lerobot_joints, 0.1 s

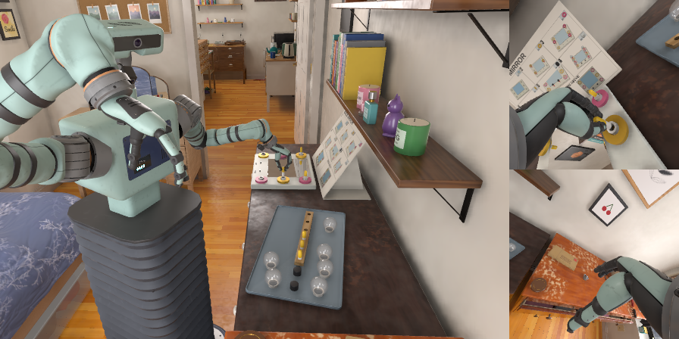R joints 97 89 -49 100 131 -116 75, 453 -330 493, 0 0 -100, 100 0 0, 81, tips 13 -10 103, 18 89 104, 3 90 105. L joints -28 42 36 124 65 -85 51, 274 538 88, 3 -2 -100, -85 -52 -2, 5, tips 13 -29 104, 18 -48 105, 4 -46 105. Torso joints 300. Base. Camera 810 -661 713, -44 79 -43, 88 48 -2
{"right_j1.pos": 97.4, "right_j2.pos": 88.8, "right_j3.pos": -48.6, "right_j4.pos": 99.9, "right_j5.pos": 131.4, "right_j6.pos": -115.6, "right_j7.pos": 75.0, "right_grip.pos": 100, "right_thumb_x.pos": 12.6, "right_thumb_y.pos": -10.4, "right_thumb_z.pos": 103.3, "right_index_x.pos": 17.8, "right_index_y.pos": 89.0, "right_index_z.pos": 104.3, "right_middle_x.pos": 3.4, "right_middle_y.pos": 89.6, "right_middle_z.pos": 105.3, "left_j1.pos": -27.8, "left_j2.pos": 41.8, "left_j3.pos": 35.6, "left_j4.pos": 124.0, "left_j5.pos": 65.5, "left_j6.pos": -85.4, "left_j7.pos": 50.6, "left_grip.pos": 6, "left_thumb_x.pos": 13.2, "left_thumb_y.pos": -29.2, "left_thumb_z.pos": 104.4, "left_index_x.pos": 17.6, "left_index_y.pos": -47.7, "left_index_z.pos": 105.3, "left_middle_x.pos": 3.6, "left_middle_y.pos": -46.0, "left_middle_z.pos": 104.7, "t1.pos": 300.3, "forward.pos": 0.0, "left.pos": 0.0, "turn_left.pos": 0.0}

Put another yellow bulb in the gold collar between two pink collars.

{"right_j1.pos": 97.4, "right_j2.pos": 88.8, "right_j3.pos": -48.6, "right_j4.pos": 99.9, "right_j5.pos": 131.4, "right_j6.pos": -115.6, "right_j7.pos": 75.0, "right_grip.pos": 100, "right_thumb_x.pos": 12.6, "right_thumb_y.pos": -10.3, "right_thumb_z.pos": 103.3, "right_index_x.pos": 17.8, "right_index_y.pos": 89.0, "right_index_z.pos": 104.3, "right_middle_x.pos": 3.4, "right_middle_y.pos": 89.6, "right_middle_z.pos": 105.3, "left_j1.pos": -27.6, "left_j2.pos": 40.3, "left_j3.pos": 34.4, "left_j4.pos": 123.1, "left_j5.pos": 63.4, "left_j6.pos": -83.4, "left_j7.pos": 48.9, "left_grip.pos": 0, "left_thumb_x.pos": 13.4, "left_thumb_y.pos": -34.2, "left_thumb_z.pos": 103.5, "left_index_x.pos": 17.9, "left_index_y.pos": -43.8, "left_index_z.pos": 104.4, "left_middle_x.pos": 3.7, "left_middle_y.pos": -45.2, "left_middle_z.pos": 105.0, "t1.pos": 300.3, "forward.pos": 0.1, "left.pos": 0.0, "turn_left.pos": 0.0}
